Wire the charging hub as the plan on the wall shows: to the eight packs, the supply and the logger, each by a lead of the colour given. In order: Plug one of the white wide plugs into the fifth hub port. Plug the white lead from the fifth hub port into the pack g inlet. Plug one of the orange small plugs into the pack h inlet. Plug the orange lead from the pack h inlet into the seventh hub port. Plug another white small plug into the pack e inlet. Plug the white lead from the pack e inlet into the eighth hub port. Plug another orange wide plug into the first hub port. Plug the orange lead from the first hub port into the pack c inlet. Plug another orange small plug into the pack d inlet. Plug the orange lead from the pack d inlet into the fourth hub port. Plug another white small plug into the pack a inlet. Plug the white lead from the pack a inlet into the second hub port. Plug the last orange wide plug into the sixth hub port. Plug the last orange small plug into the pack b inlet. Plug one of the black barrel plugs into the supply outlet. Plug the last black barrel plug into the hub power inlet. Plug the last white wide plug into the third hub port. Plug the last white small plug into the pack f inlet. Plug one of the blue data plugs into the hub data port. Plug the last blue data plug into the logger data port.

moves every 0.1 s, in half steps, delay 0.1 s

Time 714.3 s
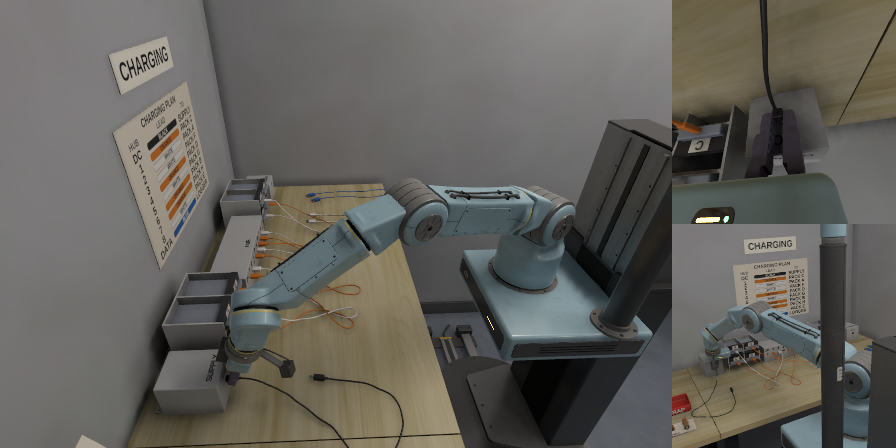C532 R442666368465594501501501400010e530587395

hold
hold
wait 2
R498500499499498502500
R500500500
hold
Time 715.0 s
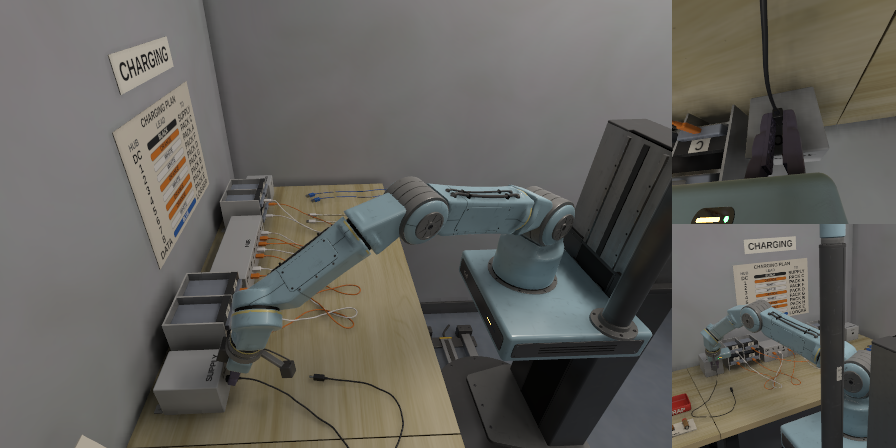C532 R442666368464593500501501400010e530586395

hold
hold
R502500501
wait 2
R503500499500502500510
R503500497500502500504
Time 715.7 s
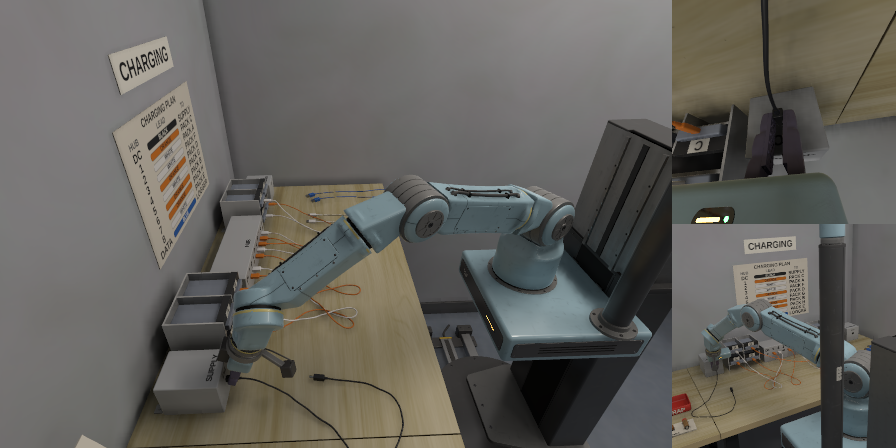C532 R442666368463593500502500400010e530585396

R503500497501500498500
R500500500
hold
R500500500
hold
